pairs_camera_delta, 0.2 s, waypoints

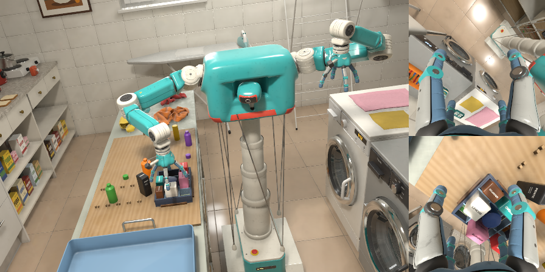R -150 175 1533, 13 88 47, -5 -46 88, 126, tips 0 -72 123, 73 0 123, 0 72 123, -73 0 123. L 542 -215 1467, 12 87 48, -99 13 1, 126, tips 0 73 123, 73 0 123, 0 -73 123, -73 0 123. Base. Camera 996, -12 -87 -47

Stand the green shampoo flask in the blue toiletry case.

R: position x=-6 y=-2 z=+0 rotation rx=-0.1 ry=-0.8 rz=+0.1 thumb thumb_x=+0 thumb_y=+0 thumb_z=+0 index index_x=-1 index_y=+0 index_z=+0 middle middle_x=+0 middle_y=+0 middle_z=+0 ring ring_x=+0 ring_y=+0 ring_z=+0 | L: position x=+0 y=+0 z=+0 | base forward=+0 left=+0 turn_left=+0.0
